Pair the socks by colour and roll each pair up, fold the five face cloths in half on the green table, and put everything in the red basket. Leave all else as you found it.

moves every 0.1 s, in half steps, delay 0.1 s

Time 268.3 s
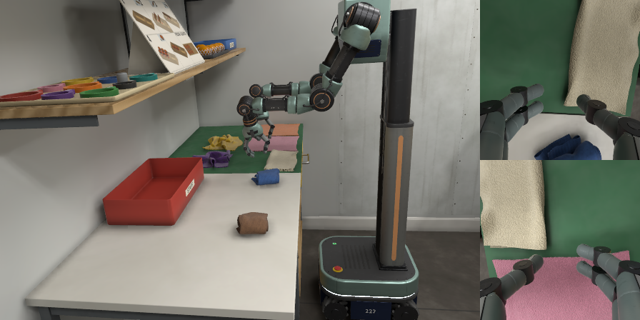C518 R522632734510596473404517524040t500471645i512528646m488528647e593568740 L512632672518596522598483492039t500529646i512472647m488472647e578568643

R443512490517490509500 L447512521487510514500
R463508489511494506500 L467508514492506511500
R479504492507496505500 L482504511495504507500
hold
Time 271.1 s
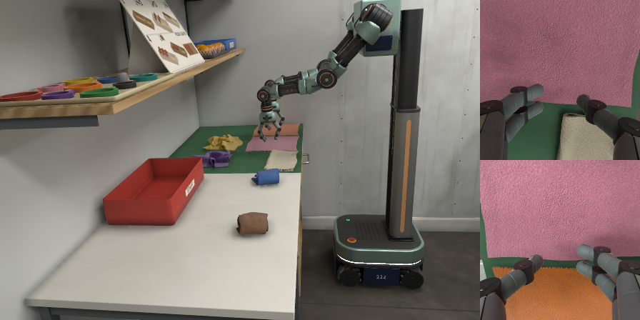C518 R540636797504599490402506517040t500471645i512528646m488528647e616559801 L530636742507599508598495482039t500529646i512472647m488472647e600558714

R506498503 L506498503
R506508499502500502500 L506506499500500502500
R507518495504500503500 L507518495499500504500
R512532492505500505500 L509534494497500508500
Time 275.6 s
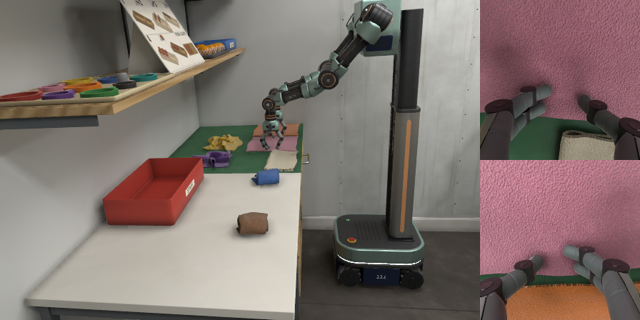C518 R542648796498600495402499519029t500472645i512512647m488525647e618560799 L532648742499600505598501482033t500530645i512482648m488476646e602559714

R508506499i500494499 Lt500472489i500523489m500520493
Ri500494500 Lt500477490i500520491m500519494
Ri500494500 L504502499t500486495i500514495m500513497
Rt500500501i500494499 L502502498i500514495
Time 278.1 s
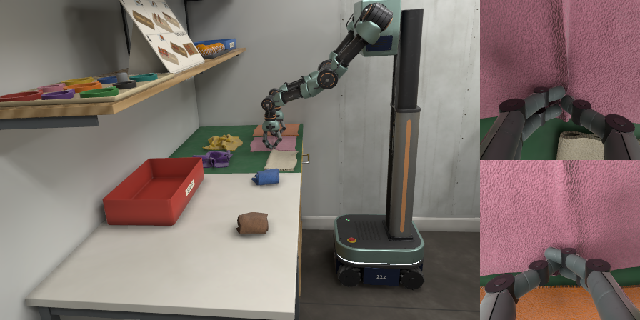C518 R543648795500600494402501518000t500492640i512491642m488506643e617560799 L532648742502600506598499482000t500509642i512498645m488495643e601559714

R522448500490500490500 L521450496507500485500t500482491i500518491m500511495
R529444495486502487500 L529444495509500483500
R531446495484502487500 L532446493511498482500
R535450496482502487500 L536450492513498482500t500481490i500519490m500512494
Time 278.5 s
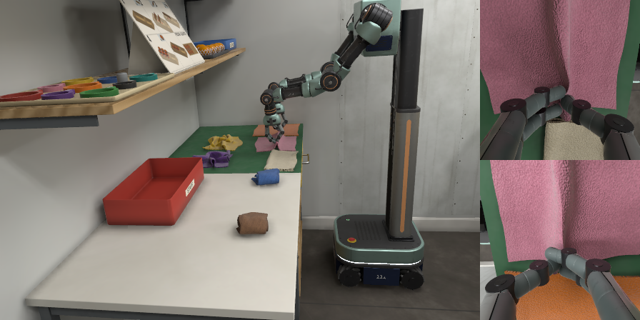C518 R548638795508599485402511518000t500493640i512491642m488506643e620563800 L538638741513598511598489482000t500509643i512498645m488496643e604562712

R540454495482502487500 L538452493513498482500
R541454495482502489500 L542454491513498482500
R546456494481504491500 L544456492513496484500m500512494
R548460494481504491500 L546462492513496486500
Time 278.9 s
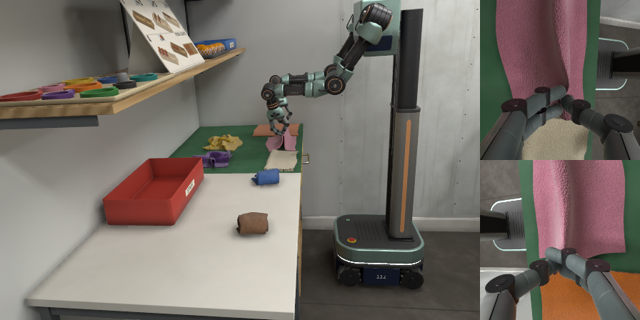C518 R556628794516595472404521517000t500493641i512491642m488506643e625566802 L546628740525594521596478482000t500509643i512499646m488496643e608565709

R550464495483502491500 L548464490513496486500
R550466495485504493500 L548466490512498488500
R542474493487504496500 L542472491512498492500
R535480496489502496500 L536480494509498494500
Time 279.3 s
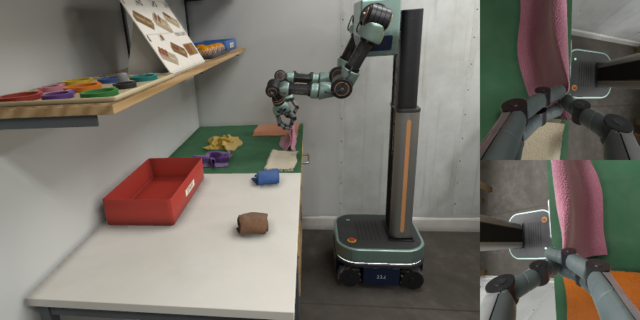C518 R565621792519591462405527517000t500493641i512491642m488505643e633570804 L555622738532590529595472483000t500509643i512499646m488496643e614570705

R525486498492502497500 L525488494505498495500
R516492499 L517492497503498494500
R507496497496500499500
hold
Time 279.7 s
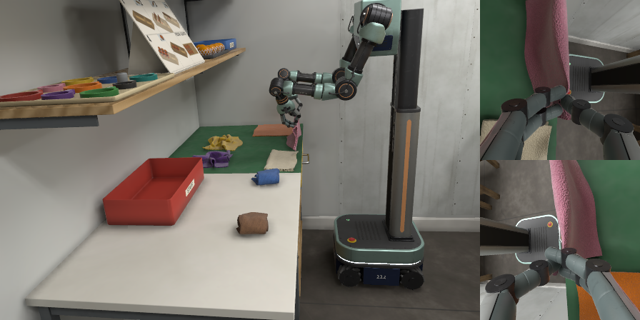C518 R570618791520588457406530517000t500493641i512491642m488505643e637572805 L560619737535587534594469483000t500509643i512499646m488496643e618572702

hold
hold
hold
hold
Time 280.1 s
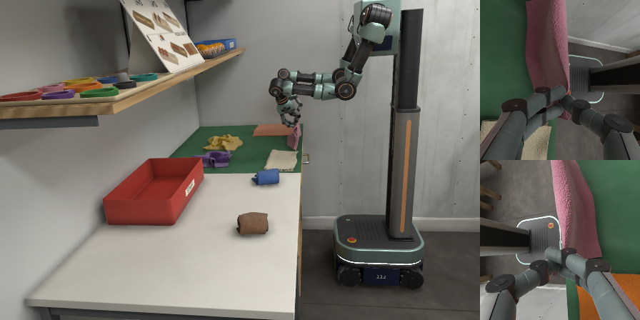C518 R570618791521587456406530516000t500493641i512491642m488505643e637572805 L560619737535587534594469483000t500509643i512499646m488496643e618572702

hold
hold
hold
hold
hold
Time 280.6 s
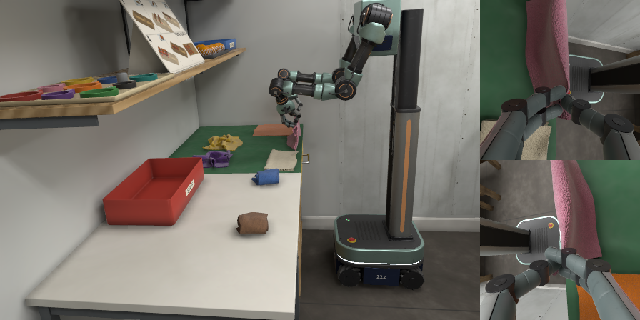C518 R570618791521587456406530516000t500493641i512491642m488505643e637572805 L560619737535587534594469483000t500509643i512499646m488496643e618572702

hold
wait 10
R504488501499500504500 L502488498504500503500
R504478501497502506500 L502478498507498505500
R504466501494502509500 L504466499511498508500
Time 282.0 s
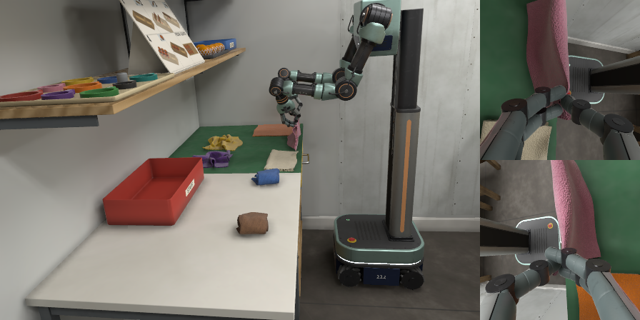C518 R570618791520587456406529516000t500493641i512491642m488505643e637573805 L560618737535587534594470483000t500509643i512499646m488496643e618572702

R502460500492502513500 L504460499511498508500
R502468500492502511500 L502468498509498506500
R502480500495502505500 L500478500507498505500
R502490500498502502500
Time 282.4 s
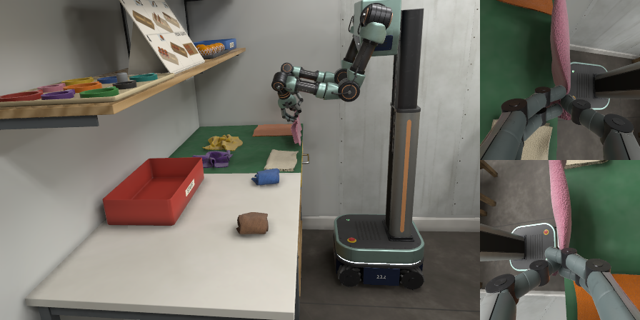C518 R570610791512586451404523517000t500493641i512491642m488505643e641574807 L560611737529586542596476482000t500509643i512499646m488496643e621573699

hold
hold
hold
hold
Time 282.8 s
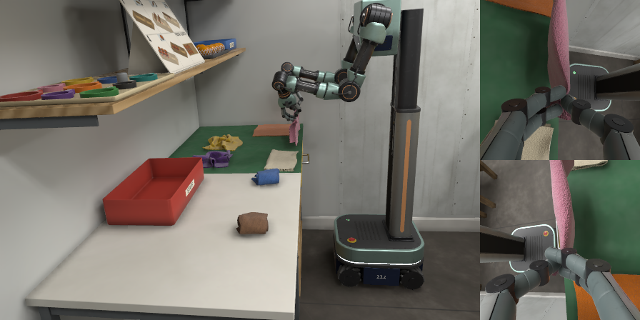C518 R570610791511586450404523517000t500493641i512491642m488505643e641574807 L560610737528586543596477482000t500509643i512499646m488496643e621573699

hold
hold
hold
hold
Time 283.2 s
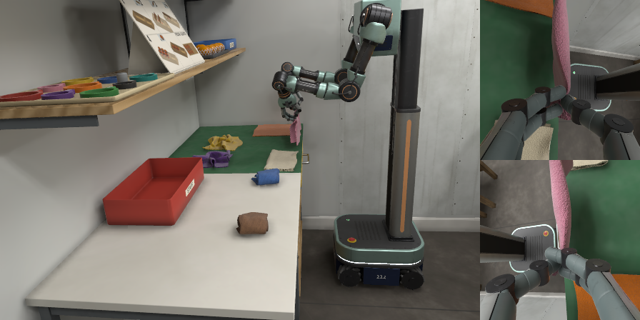C518 R570610791511586450404523517000t500493641i512491642m488505643e641574807 L560610737528586543596477482000t500509643i512499646m488496643e621573699

hold
hold
hold
hold
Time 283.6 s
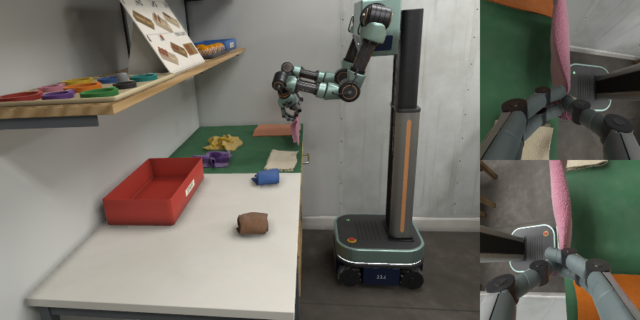C518 R570610791511586450404523517000t500493641i512491642m488505643e641574807 L560610737528586543596477482000t500509643i512499646m488496643e621573699

hold
hold
hold
hold
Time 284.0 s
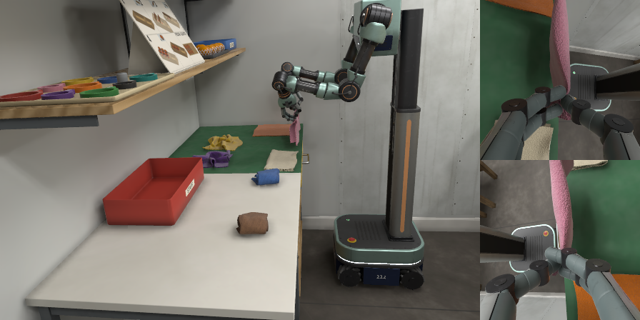C518 R570610791511586450404523517000t500493641i512491642m488505643e641574807 L560610737528586543596477482000t500509643i512499646m488496643e621573699

hold
hold
hold
hold
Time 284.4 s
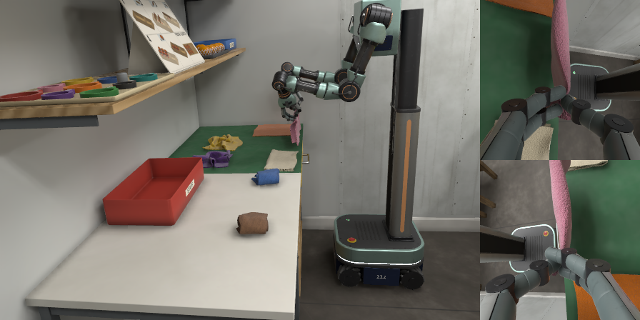C518 R570610791511586450404523517000t500493641i512491642m488505643e641574807 L560610737528586543596477482000t500509643i512499646m488496643e621573699

hold
hold
hold
hold
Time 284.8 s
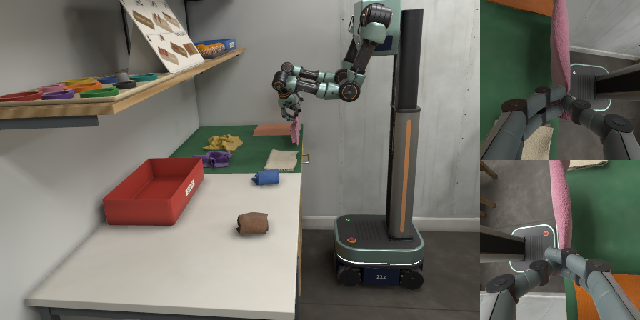C518 R570610791511586450404523517000t500493641i512491642m488505643e641574807 L560610737528586543596477482000t500509643i512499646m488496643e621573699

R498504500504498499500 L498502500496500499500
R494512499509498497500 L494510501492500499500
R484524499513496496500 L483522505486502500500
R476538500519496493500 L474534508482504501500
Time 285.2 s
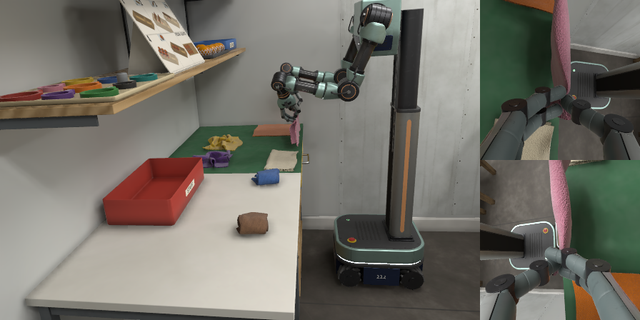C518 R570611791513587453404523517000t500493641i512491642m488505643e640573806 L559611737529587540596476483000t500509643i512499646m488496643e620573700

R469542503521494494500 L468540509480506500500
R467540502519494495500 L468540507479506502500i500519490
R467538504518496499500 L468538507481506505500
R469538505518496501500 L468538507482504509500
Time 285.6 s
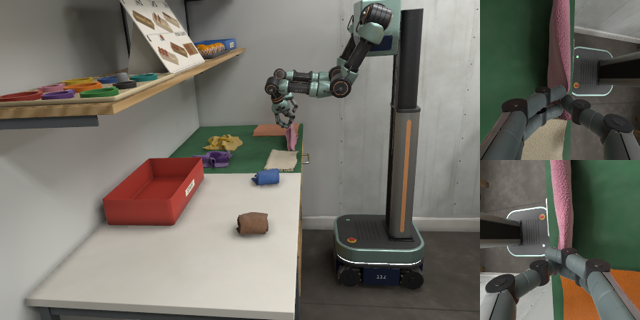C518 R562621792519592467405525516000t500493641i512491642m488505643e632570802 L552621739530592525595474483000t500509643i512499646m488496643e613569706

R469538505519496505500 L468538507484504511500t500480489m500512494
R467536502519496507500 L468536507485504514500
R465538502517496507500 L466536508487502514500
R465538504517498509500 L464536508487502514500
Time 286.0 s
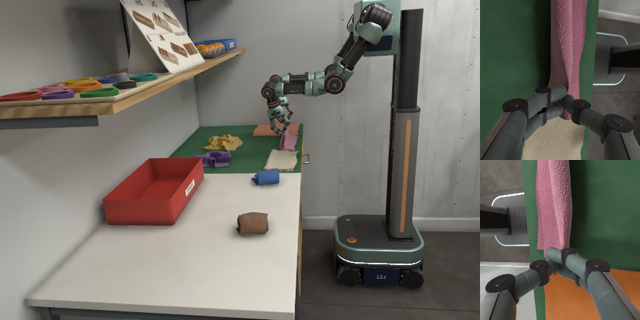C518 R555630793517596480404520517000t500493640i512491642m488505643e625566800 L544629740523596513596479483000t500509643i512499646m488496643e608565711

R463536504514498513500 L464536506491502515500
R462534505512500514500 L464536506495502517500
R464534506509500516500m500490496 L464534506496500520500
R464530506509500516500 L464530508496500520500
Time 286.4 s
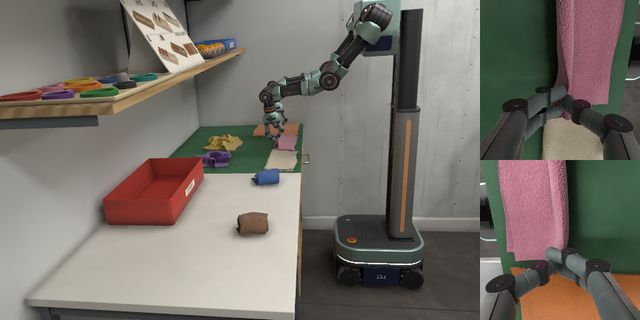C518 R546638795510599489402511517000t500493640i512491642m488505643e619562799 L536638741513599507598488482000t500509643i512499646m488496643e603561713

R469526505509500516500 L468526507497500518500
R473518503506500513500t500513493 L473518503498500514500
R483510503504500511500t500513494 L483510503500500510500
R491504503 L490504500501500508500
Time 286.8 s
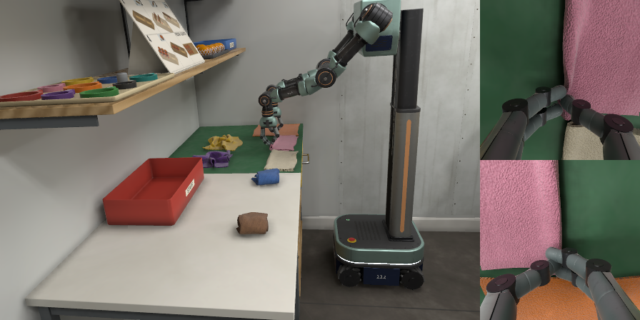C518 R539643796500600495402501517000t500494640i512492642m488500641e615558799 L529643743502600505598499482000t500509643i512499646m488496643e599557714

R498502500501500504500t500493505i500508504m500506505 Li500519489
Rt500495505m500505505 L502498498
Rt500497504m500503504
Rt500500502m500498501
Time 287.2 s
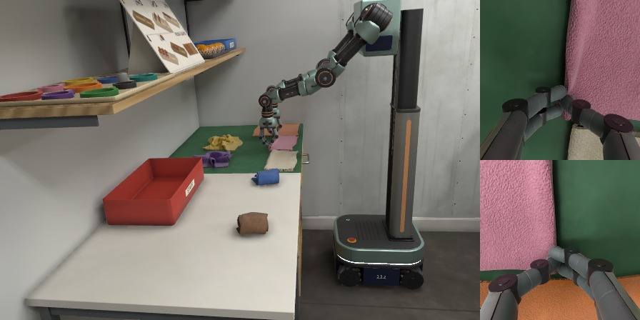C518 R538644796497600496402498517000t500492644i512496644m488505646e615558799 L528644743500600506598501482000t500509643i512499646m488496643e599557714

Rt500493501i500514501m500508500 Lt500481490i500518490m500511494
R504502499t500484501i500520501m500517500 L502496498t500490495i500507495m500503498
R506506499 L502494500t500505501i500489500m500490502
R506508499i500516501 L500494500t500513502i500481500m500483503
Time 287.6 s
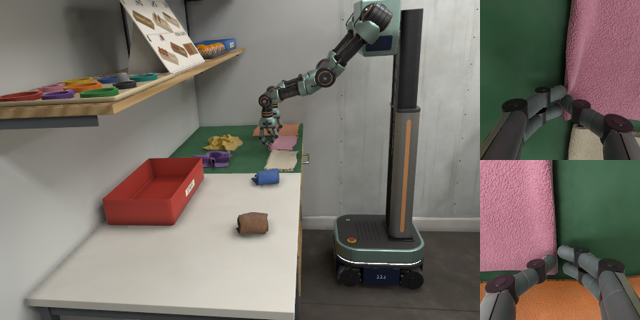C518 R538645796497600496402498517011t500484645i512509645m488514646e615558799 L528644743500600506598501482000t500509643i512498646m488495644e598557714

R506508501i500510501 Lt500515503i500479501m500482503
Li500485501m500488502
R504498501 Lt500504501i500494501m500495501
Li500499500m500499500
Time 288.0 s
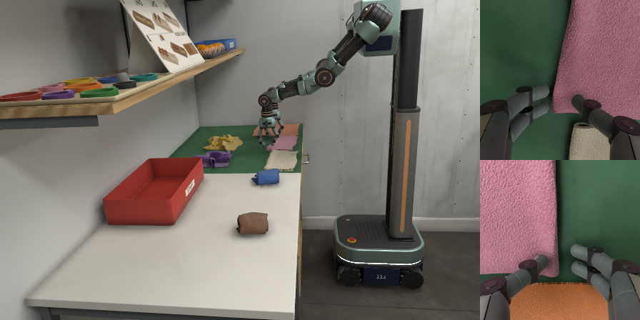C518 R539646796497600496402498517027t500477645i512521647m488522647e615558800 L527644743500600506598501482028t500523646i512478647m488478647e598556714

R504498499498500500500
hold
hold
hold
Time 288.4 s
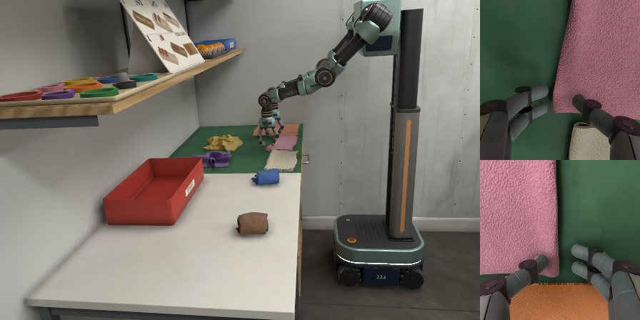C518 R539647796498600495402498517027t500477645i512522647m488522647e614558800 L527643743500600506598501482028t500523646i512478647m488478647e598556714

hold
L504496499
hold
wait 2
R504488503t500494500i500506500m500506500 L502488498502500500500t500505500i500494500m500495500
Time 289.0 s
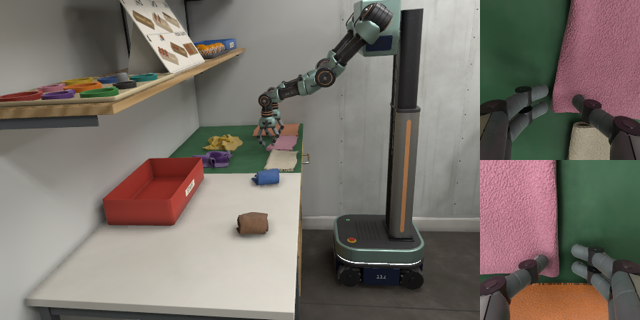C518 R539647796498600495402498517027t500477645i512522647m488522647e614558800 L528643743500600506598501482028t500523646i512478647m488478647e598557714

R501480504496500501500 L501478496506500501500t500506500m500494500
R497468506491498506500 L497468495510498502500
R495462507490496510500 L491464496513498504500
R488466508493496519500t500499500 L487470496514500511500
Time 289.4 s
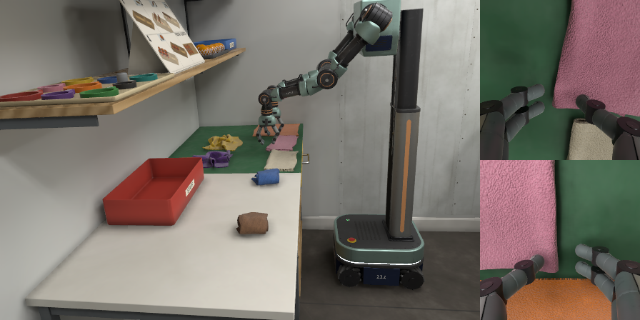C518 R538643797496600492401497517038t500472645i512527647m488527647e617560800 L527640742499600509599503483038t500528646i512473647m488473647e601559713

R482476507495498530500 L484480497513502519500
R477482504496498534500 L482486499512502523500
R470482507496498534500 L477486502512502524500
R460482509496496534500 L471488503512502524500
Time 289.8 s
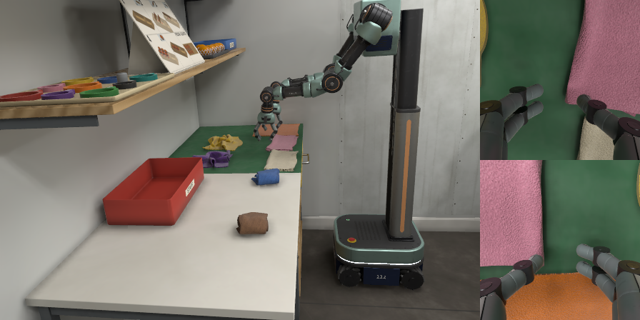C518 R534638798478597487403480515039t500471645i512528647m488528647e625566800 L523635742488597519597515483040t500529646i512472647m488472647e606564710

R454484508498496534500 L466492506512502524500
R448484509498498534500 L462494505512502524500
R446486509496498534500 L460494505512502524500
R450486507497498530500 L465494504511502520500
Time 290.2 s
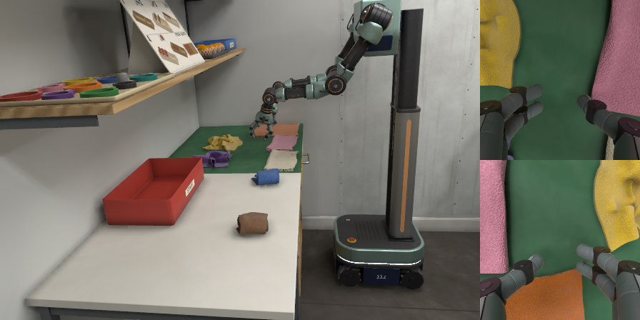C518 R525634799458589484409460514039t500471645i512528647m488528647e628568802 L516634743473593527593531484040t500529646i512472647m488472647e608566708

R458490507498498522500 L471494505509500516500
R469492505499500516500 L479496504506500511500
R484496501500500510500 L489498502503500507500
R494496499 L496498499501500504500
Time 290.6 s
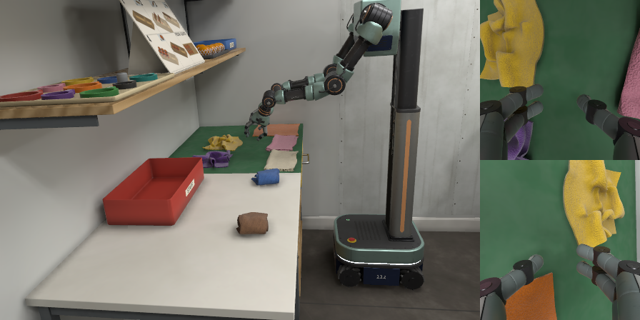C518 R513632801441579482419443513039t500471645i512528647m488528647e625566804 L508633745461586534588545486040t500529646i512472647m488472647e607565706

R500494500500500502500
hold
hold
B501500500
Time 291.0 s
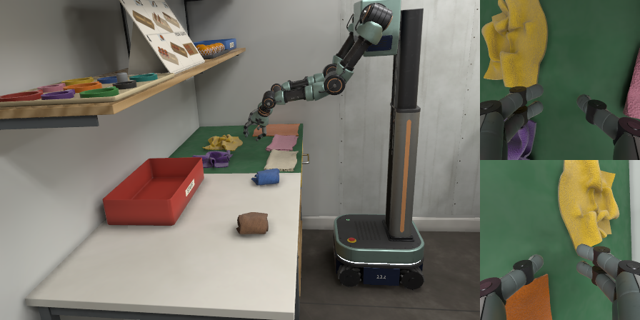C518 R512632801440578482420441513039t500471645i512528647m488528647e625566805 L507633745460585534587547486040t500529646i512472647m488472647e607565706

L502498500 B508499500
B520499501
B534498502
B545497502
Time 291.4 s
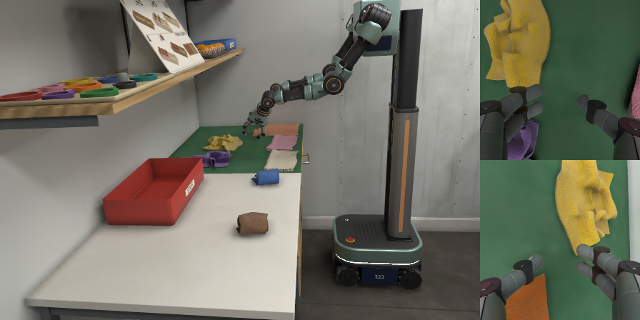C518 R510631802439577482421441513039t500471645i512528647m488528647e621566805 L505632745459585534587547486040t500529646i512472647m488472647e603565707

B550496502
B547497502
R506496499 B540497502
B527498501
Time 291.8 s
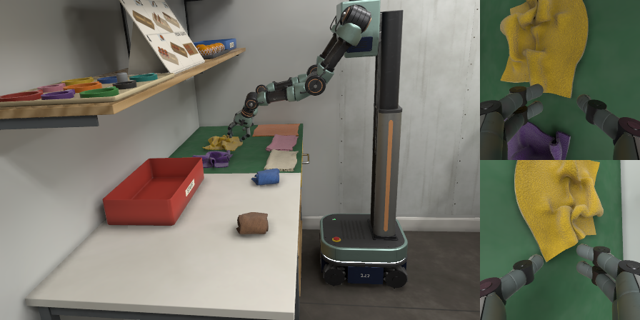C518 R488633806440578482420442513039t500471645i512528647m488528647e601566810 L483634749460585534587547487040t500529646i512472647m488472647e584565711

B514499500
hold
hold
hold
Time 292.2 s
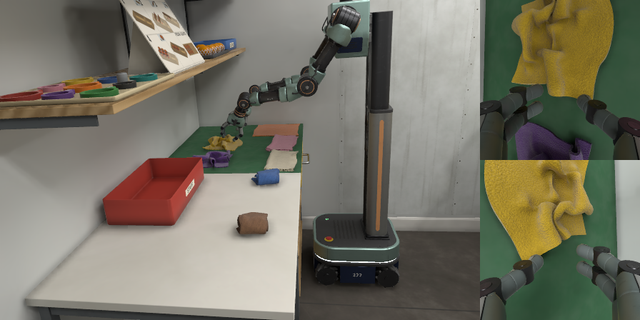C518 R482632807440578482420441513039t500471645i512528647m488528647e595566811 L477633751459585534587547487040t500529646i512472647m488472647e578566713

hold
hold
hold
hold
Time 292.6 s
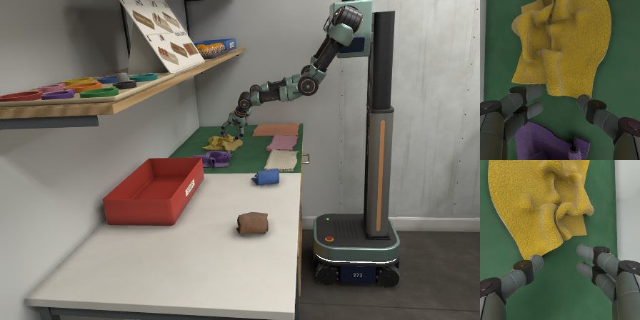C518 R483632807440578482420441513039t500471645i512528647m488528647e595566811 L478633750459585534587547487040t500529646i512472647m488472647e577565713

hold
hold
hold
R500504498 L499504504
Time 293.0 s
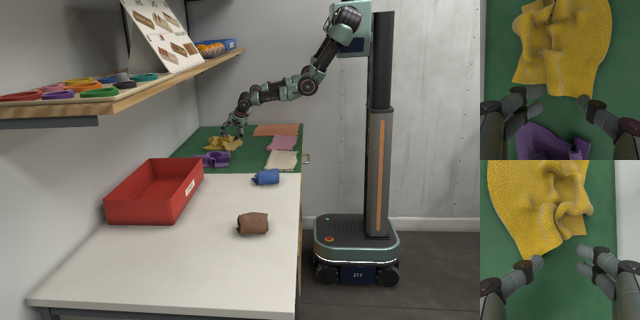C518 R482632807440578482420441513039t500471645i512528647m488528647e595566811 L478633750459585534587547487040t500529646i512472647m488472647e577565713

R499512496502502500500 L497510508498500502500
R499520492504504499500 L496518511496498501500
R500524490506504499500 L498524514494496501500
R500528490508506499500 L498528514492496501500
